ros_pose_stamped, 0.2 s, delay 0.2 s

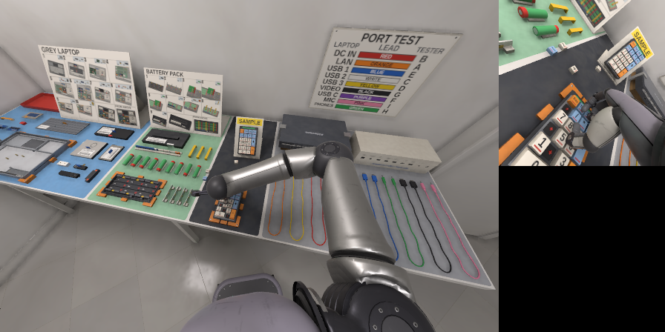R 442 27 28, -15 5 -99, 93 -33 -16, 14, tips 14 21 90, 14 58 91, 5 37 63, -8 34 55. Base. Head -8 52. Camera 125 -12 623, 61 -9 -79, -14 -99 0
pose: {position: {x: 0.4422, y: 0.0271, z: 0.0284}, orientation: {x: -0.814, y: -0.575, z: 0.048, w: 0.063}}
gripper: {position: 0.0140}
thumb: {thumb_x: 0.0140, thumb_y: 0.0207, thumb_z: 0.0901}
index: {index_x: 0.0142, index_y: 0.0580, index_z: 0.0911}
middle: {middle_x: 0.0054, middle_y: 0.0366, middle_z: 0.0625}
ring: {ring_x: -0.0080, ring_y: 0.0339, ring_z: 0.0549}
base: {forward: 0.0000, left: 0.0000, turn_left: 0.000}
head: {pan: -0.140, tilt: 0.909}

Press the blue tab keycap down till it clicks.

pose: {position: {x: 0.4419, y: 0.0272, z: 0.0161}, orientation: {x: -0.814, y: -0.575, z: 0.048, w: 0.063}}
thumb: {thumb_x: 0.0140, thumb_y: 0.0207, thumb_z: 0.0900}
index: {index_x: 0.0141, index_y: 0.0582, index_z: 0.0913}
middle: {middle_x: 0.0054, middle_y: 0.0367, middle_z: 0.0621}
ring: {ring_x: -0.0081, ring_y: 0.0338, ring_z: 0.0545}
base: {forward: -0.0001, left: 0.0000, turn_left: 0.000}
